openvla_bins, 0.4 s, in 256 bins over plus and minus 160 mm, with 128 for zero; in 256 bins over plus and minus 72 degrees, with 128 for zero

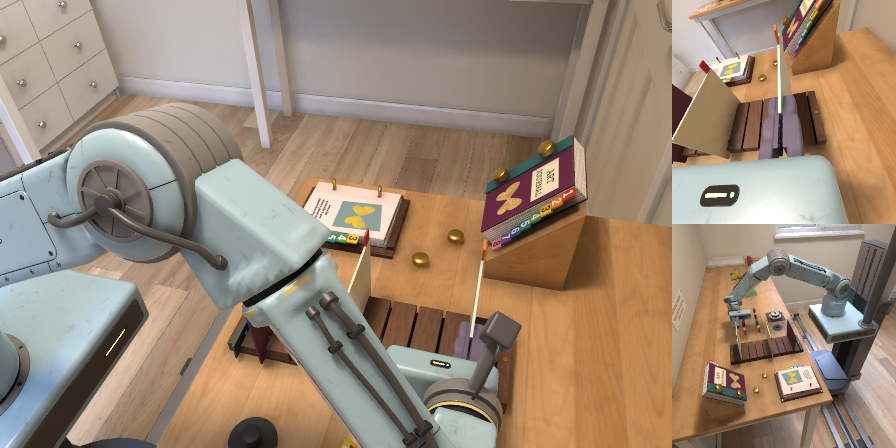R 142 117 571, 29 -51 81, 96 15 -25, 2. Base. Camera 611, -6 -75 -66

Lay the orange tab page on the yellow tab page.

124 71 77 130 129 130 0 128 128 128
